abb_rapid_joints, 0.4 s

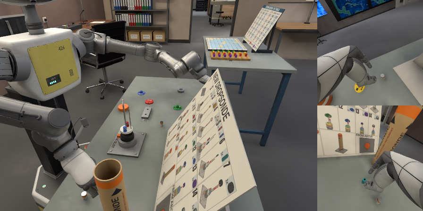R joints 102 76 -120 112 -133 40 -66, 616 -311 55, 14 26 -96, 91 -40 3, 15, tips 15 29 134, 17 73 135, 7 47 80, -11 43 71. L joints 63 49 -57 86 47 -61 75, 826 225 97, 11 -29 -95, -96 -27 -3, 17, tips 15 -28 134, 17 -74 135, 7 -47 80, -11 -43 71. Torso joints 591. Base. Camera 933 -574 566, -37 77 -52, 90 43 -1
T_ROB_R: MoveAbsJ [102.2,75.6,-120.1,112.4,-132.6,39.7,-66.2], vmax, fine, tool0;
T_ROB_R: g_MoveTo 15.1;
T_ROB_R: Set_thumb [15.0,28.7,133.8];
T_ROB_R: Set_index [16.5,73.3,135.2];
T_ROB_R: Set_middle [7.0,46.7,80.0];
T_ROB_R: Set_ring [-11.2,43.4,71.1];
T_ROB_L: MoveAbsJ [62.7,48.6,-57.2,85.8,47.3,-61.1,75.1], vmax, fine, tool0;
T_ROB_L: g_MoveTo 16.9;
T_ROB_L: Set_thumb [14.7,-27.5,134.4];
T_ROB_L: Set_index [16.5,-74.0,135.3];
T_ROB_L: Set_middle [6.9,-47.2,80.4];
T_ROB_L: Set_ring [-10.9,-43.4,70.8];
Set_torso [591.3];
Set_base [0.0,0.0,0.0];

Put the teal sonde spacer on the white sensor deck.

T_ROB_R: MoveAbsJ [98.2,72.3,-118.6,111.4,-137.7,40.7,-60.9], vmax, fine, tool0;
T_ROB_R: g_MoveTo 10.0;
T_ROB_R: Set_thumb [16.1,32.4,134.6];
T_ROB_R: Set_index [16.6,69.3,135.9];
T_ROB_R: Set_middle [6.8,46.8,80.0];
T_ROB_R: Set_ring [-10.2,43.3,71.1];
T_ROB_L: MoveAbsJ [62.6,48.7,-57.1,85.9,47.4,-61.1,75.1], vmax, fine, tool0;
T_ROB_L: g_MoveTo 16.8;
T_ROB_L: Set_thumb [14.7,-27.0,134.4];
T_ROB_L: Set_index [16.4,-73.7,135.3];
T_ROB_L: Set_middle [6.9,-47.4,80.5];
T_ROB_L: Set_ring [-10.9,-43.4,70.9];
